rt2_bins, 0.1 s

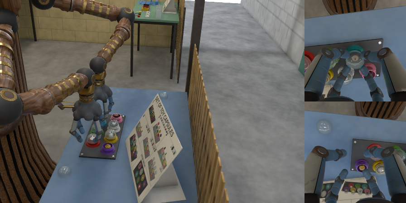R 395 -265 121, 0 0 -100, 66 75 0, 70, tips 0 -45 179, 45 0 179, 0 45 179, -45 0 179. L 400 1 66, 0 0 -100, -60 80 0, 45, tips 0 32 178, 34 0 178, 0 -33 179, -32 0 178. Base. Camera 668 -1421 950, 0 87 -49, 100 2 5

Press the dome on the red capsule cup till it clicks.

0 119 116 124 128 128 126 163 128 128 128 128 128 128 128 128 128 128 128 128 128 128 127 128 128 128 215 128 131 129 133 128 130 127 123 130 125 127 129 128 128 128
